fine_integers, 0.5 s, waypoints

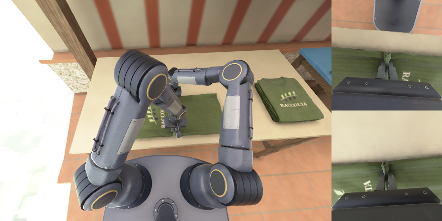R 545 -30 17, 0 1 -100, 7 -100 -1, 7. L 345 -46 17, 0 0 -100, -7 100 0, 8. Base. Camera 41 0 732, 52 0 -86, 1 -100 0
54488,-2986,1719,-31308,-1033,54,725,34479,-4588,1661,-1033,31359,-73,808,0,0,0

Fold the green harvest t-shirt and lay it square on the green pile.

54498,-3099,4641,-31335,-1057,69,465,34478,-4533,4637,-1069,31367,-51,538,1,1,0
